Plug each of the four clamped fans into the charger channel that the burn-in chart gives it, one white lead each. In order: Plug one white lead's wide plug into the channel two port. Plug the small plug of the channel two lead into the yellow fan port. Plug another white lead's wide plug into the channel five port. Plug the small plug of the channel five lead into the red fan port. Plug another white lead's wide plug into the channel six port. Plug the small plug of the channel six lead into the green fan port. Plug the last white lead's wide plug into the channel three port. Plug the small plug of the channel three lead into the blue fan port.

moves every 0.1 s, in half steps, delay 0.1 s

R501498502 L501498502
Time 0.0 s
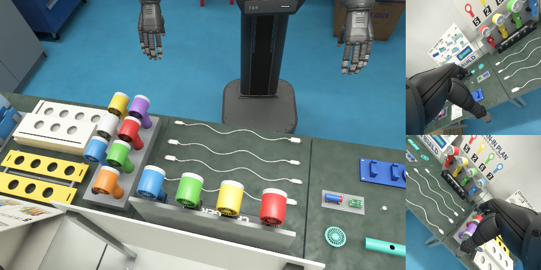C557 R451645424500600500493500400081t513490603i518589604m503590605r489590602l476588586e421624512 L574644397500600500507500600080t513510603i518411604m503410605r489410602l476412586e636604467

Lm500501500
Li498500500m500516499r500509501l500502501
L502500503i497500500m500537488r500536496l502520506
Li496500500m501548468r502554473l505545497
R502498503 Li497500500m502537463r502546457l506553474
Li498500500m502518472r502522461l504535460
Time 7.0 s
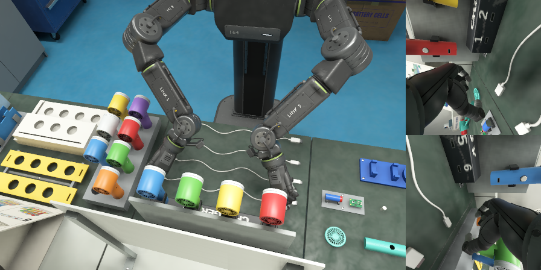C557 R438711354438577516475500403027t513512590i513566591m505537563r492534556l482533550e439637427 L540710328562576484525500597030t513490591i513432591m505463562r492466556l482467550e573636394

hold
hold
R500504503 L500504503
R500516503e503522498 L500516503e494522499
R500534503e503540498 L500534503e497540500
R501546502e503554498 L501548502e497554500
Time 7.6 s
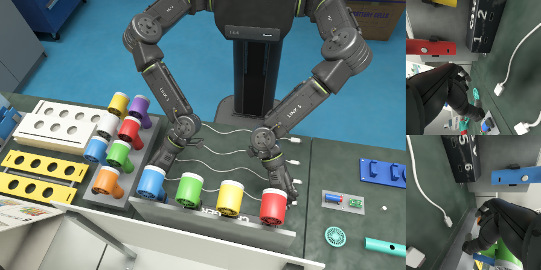C557 R438712354438577516475500403027t513512590i513566591m505537563r492534556l482533550e439637427 L540712328562576484525500597030t513490591i513432591m505463562r492466556l482467550e573637394

R501548502e503554498 L501548502e497556500
R501538502e503544498 L501538502e497544500
hold
hold
hold
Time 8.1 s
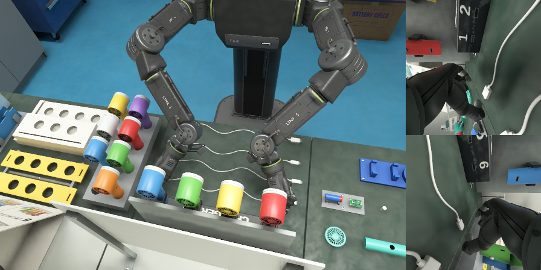C557 R438720354438577516475500403027t513512590i513566591m505537563r492534556l482533550e439646427 L540720328562576484525500597030t513490591i513432591m505463562r492466556l482467550e573646394

hold
R502514503t500503500i500496500 L505516506500498500500t500496500i500504500
R504526505498500501500t500504500i500495500 L508530511t501495500i501505500
R504534505 L508538511
R501532504i501495500 L506534508t501496500i501505500
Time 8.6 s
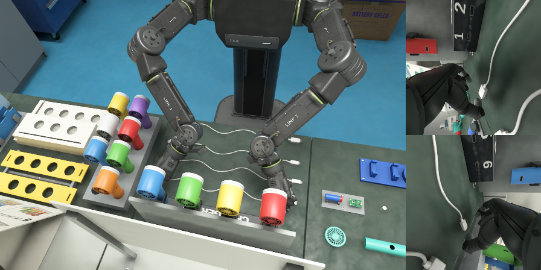C557 R438722354438577516475500403022t513515590i514563591m505537563r492534556l482533550e440647427 L541723329563576484524500597024t513487591i513435591m505463562r492466556l482467550e573647393

R500526503t501502500i501495500 L501526504i500505500
R500522503i501495500 L500520503t500498500i500505500
R501514502t500502500i500495500 L500512503t500498500i500505500
R501508502t500504500i500495500 L501510502t501498500i501505500
Lt501497500
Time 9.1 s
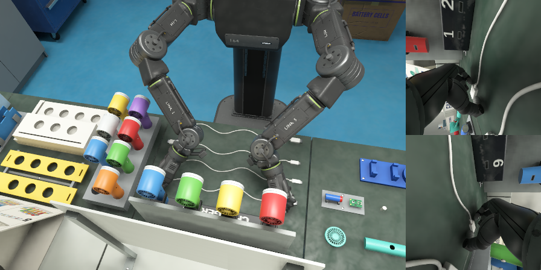C557 R438727354437576516475499403017t513518590i514557591m505537562r492534556l482533550e440650426 L541727329563576484524500597018t513483590i514441591m505463562r492466556l482467550e573650393

Rt501504500i501495500 Lt501496500i500505500
Rt501504500 Lt501495500
Ri501495500
Rt501503500 Lt501496500i500505500
Rt501503500
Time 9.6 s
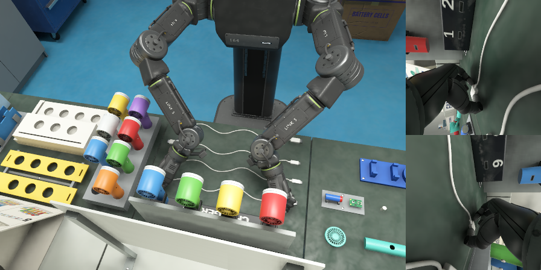C557 R438726354437576515475499403010t514523590i514555592m505537562r492534556l482533550e440651426 L541727329562576484524501597012t513478590i514443591m505464562r492466556l482467550e573651393

Rt501503500i501495500 Lt501497500
Rt501503500 Lt501497500
Rt501503500
Ri501495500 Lt501497500
hold
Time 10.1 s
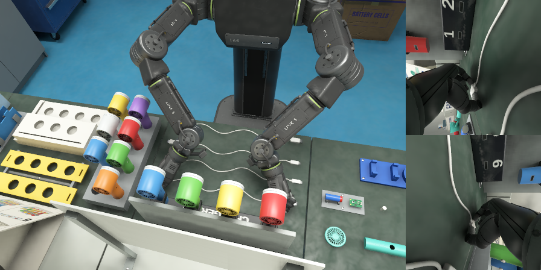C557 R438726354437576515475499403006t514527590i515554592m505537562r492534556l482533550e440651426 L541727329562576484524501597009t513475590i514444591m505464562r492466556l482467550e573651393

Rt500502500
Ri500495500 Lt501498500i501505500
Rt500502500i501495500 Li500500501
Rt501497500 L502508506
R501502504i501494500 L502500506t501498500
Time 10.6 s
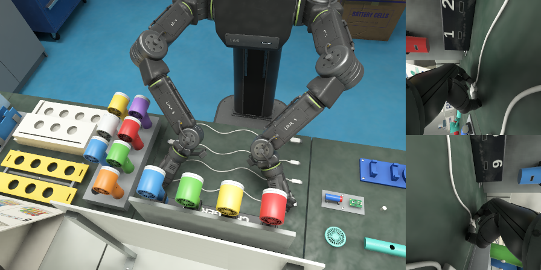C557 R438726354437576515475499403004t514528590i515552592m505537562r492534556l482533550e441651426 L541727329562576484524501597006t514473590i514444591m505464562r492466556l482467550e573651393

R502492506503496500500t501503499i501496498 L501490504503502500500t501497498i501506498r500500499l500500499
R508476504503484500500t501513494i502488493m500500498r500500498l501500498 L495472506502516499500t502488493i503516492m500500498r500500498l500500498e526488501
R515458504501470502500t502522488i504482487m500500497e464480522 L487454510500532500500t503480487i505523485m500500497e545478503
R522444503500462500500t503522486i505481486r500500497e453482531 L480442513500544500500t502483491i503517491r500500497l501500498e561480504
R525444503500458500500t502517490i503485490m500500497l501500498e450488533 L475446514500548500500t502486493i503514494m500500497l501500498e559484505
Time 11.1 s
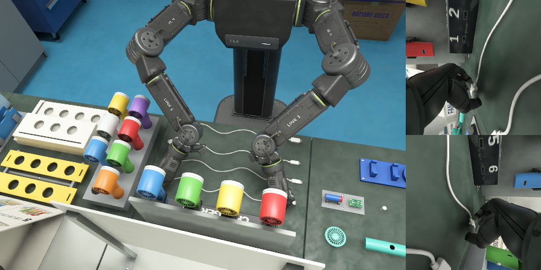C557 R439723354436576510485500401002t515528590i515550591m505537560r492534554l482533549e438648427 L539723329561576478534500594004t515472590i515447591m505463560r492466554l482467549e576648393

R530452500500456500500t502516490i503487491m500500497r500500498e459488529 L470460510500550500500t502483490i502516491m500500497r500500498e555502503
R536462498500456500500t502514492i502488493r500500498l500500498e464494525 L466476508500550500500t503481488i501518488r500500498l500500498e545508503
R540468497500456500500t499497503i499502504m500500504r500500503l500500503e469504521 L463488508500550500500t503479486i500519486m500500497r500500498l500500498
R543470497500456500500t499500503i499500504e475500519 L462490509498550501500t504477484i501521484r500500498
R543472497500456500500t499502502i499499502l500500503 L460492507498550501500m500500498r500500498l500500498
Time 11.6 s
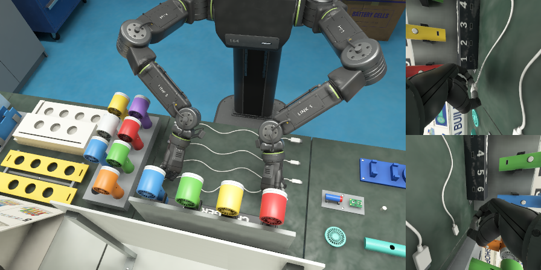C557 R446714353436576490515500401000t515535589i516544590m505536559r492533553l482533548e430646434 L533716331550576459564500577004t513472590i517447592m505463556r492466551l482467546e587647394

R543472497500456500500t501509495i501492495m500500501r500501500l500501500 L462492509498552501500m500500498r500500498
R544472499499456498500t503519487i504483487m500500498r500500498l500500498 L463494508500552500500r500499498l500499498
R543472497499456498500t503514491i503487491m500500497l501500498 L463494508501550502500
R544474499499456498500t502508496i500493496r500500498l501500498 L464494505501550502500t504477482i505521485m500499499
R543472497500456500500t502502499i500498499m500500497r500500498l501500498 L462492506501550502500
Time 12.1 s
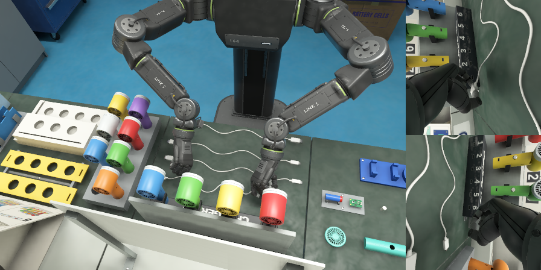C557 R455709351442576471545500410000t513536590i516543591m505537560r492534554l483533548e426644437 L524715332532576444587500550004t515472591i515447591m505463554r492466548l482466543e591646395

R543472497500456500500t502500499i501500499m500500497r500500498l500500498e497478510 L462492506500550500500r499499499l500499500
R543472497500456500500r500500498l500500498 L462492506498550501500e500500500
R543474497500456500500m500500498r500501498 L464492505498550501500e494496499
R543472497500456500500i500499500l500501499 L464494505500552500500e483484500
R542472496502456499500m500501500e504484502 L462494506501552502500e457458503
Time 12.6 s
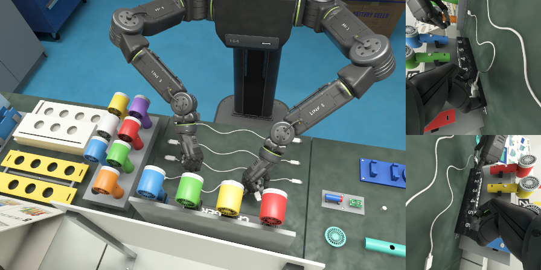C557 R464703350453576455570500428000t514535590i517544591m505537556r492534551l482533546e425640439 L516714332511576436599500517004t517472590i515447591m505462553r491465547l482465543e592645395

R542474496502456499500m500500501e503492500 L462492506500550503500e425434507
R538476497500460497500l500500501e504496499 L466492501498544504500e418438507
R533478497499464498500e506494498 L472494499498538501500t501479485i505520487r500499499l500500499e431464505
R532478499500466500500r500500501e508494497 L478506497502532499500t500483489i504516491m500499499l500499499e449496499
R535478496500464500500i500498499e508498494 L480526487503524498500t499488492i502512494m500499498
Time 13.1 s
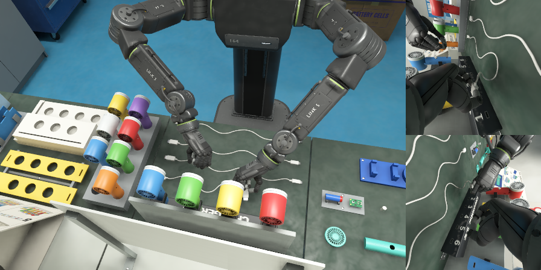C557 R473698348468576444587500451000t514535590i517544591m505537557r492534550l482534546e425637440 L507713332489576436599501485004t517471590i515447592m505462553r491464547l482465543e581636396

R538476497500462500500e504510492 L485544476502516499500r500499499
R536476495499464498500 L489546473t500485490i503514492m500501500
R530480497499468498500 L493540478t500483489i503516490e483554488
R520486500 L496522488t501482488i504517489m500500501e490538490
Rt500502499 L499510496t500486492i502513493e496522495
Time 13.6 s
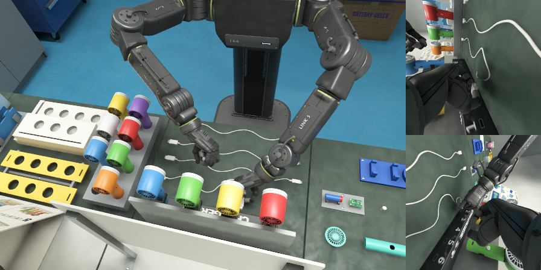C557 R480694347482576438596500473000t514535590i516544591m505537557r492534551l482534546e426639439 L504720328484577438597500476004t515472590i516447592m505463552r491463546l481464542e575643394

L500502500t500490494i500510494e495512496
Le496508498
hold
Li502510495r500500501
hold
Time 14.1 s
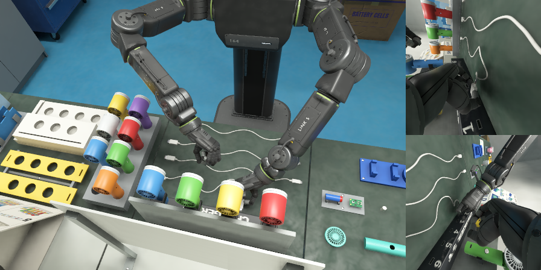C557 R480694347484576437597500475000t514535590i516544591m505537557r492534551l482534546e425640439 L504721327484576438597500476005t514472589i515447591m505462552r491463546l481464542e575645394

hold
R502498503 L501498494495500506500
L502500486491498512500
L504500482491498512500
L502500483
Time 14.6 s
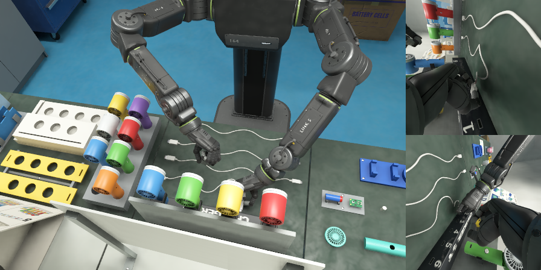C557 R480694347484576437597500475000t514535590i516544591m505537557r492534551l482534546e425640439 L504721326482574436597503476005t514472589i515447591m505462552r491463547l481464542e576647393

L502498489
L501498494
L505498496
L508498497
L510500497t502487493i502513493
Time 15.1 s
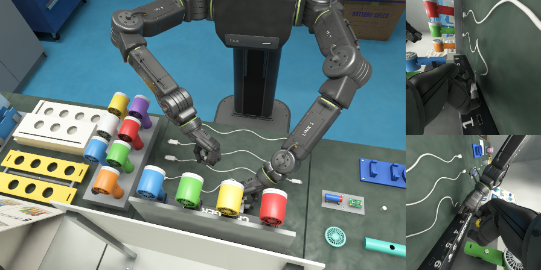C557 R480694347484576437597500475000t514535590i516544591m505537557r492534551l482534546e425640439 L504721323480573434597505476005t514472589i515447591m505462552r491463547l481464542e577651393

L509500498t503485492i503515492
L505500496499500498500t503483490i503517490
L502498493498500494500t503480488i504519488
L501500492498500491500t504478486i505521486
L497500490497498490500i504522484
